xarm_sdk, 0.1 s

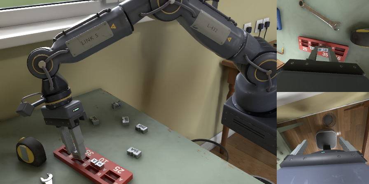R 444 41 255, 0 0 -100, 0 -100 0, 110. L 164 730 55, -30 -10 -95, 89 33 -32, 34. Camera -365 880 474, 76 -48 -45, -54 -84 -1
right.set_servo_cartesian([443.9, 41.3, 254.7, 179.9, 0.1, 0.0])
right.set_gripper_position(850)
left.set_servo_cartesian([164.4, 730.2, 55.2, -161.6, -0.4, 110.2])
left.set_gripper_position(265)

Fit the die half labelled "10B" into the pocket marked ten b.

right.set_servo_cartesian([443.2, 40.9, 254.9, 180.0, 0.1, 0.0])
left.set_servo_cartesian([146.6, 723.9, 64.6, -167.9, -0.2, 110.2])
left.set_gripper_position(188)
